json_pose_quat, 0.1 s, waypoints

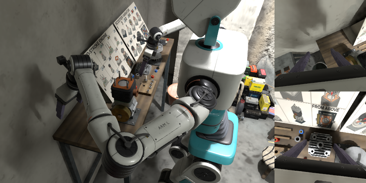R 454 -334 19, 26 3 -96, 10 -99 -1, 120. L 508 318 230, 42 -7 -91, -18 -98 0, 93. Base. Camera 34 773 824, 29 -70 -65, -92 -39 0
{"right": {"position": [0.454, -0.334, 0.019], "rotation": [0.009, -0.990, -0.051, -0.133], "gripper": 0.120}, "left": {"position": [0.508, 0.318, 0.230], "rotation": [0.019, 0.973, -0.086, 0.215], "gripper": 0.093}, "base": [0.000, 0.000, 0.000]}

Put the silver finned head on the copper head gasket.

{"right": {"gripper": 0.069}, "left": {"position": [0.508, 0.317, 0.230], "rotation": [0.017, 0.973, -0.085, 0.216]}, "base": [0.000, 0.000, -0.001]}
